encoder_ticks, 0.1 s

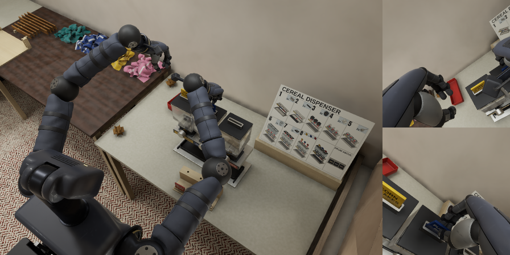R joints 90 5 -62 59 44 -92 45, 700 -26 428, 0 -6 -100, 100 -4 0, 0, tips 15 39 124, 24 54 125, 6 54 125, -10 43 56, -22 42 51. L joints 112 28 -74 69 76 -92 37, 645 157 580, 0 -1 -100, -100 5 0, 20, tips 15 -29 124, 24 -64 125, 6 -65 125, -10 -41 66, -21 -39 60. Torso joints 734. Base. Camera -22 -472 1337, 50 38 -78, 56 -83 -5
3070,2103,1346,2723,2544,1005,2560,0,15,39,124,24,54,125,6,54,125,-10,43,56,-22,42,51,3324,2362,1204,2834,2915,1004,2471,20,15,-29,124,24,-64,125,6,-65,125,-10,-41,66,-21,-39,60,734,0,0,2048

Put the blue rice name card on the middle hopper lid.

3069,2102,1346,2721,2543,1006,2559,0,15,38,124,24,55,125,6,55,125,-10,43,55,-21,41,52,3324,2361,1204,2832,2915,1004,2471,20,15,-29,124,24,-64,125,6,-65,125,-10,-41,65,-21,-39,60,734,0,0,2048
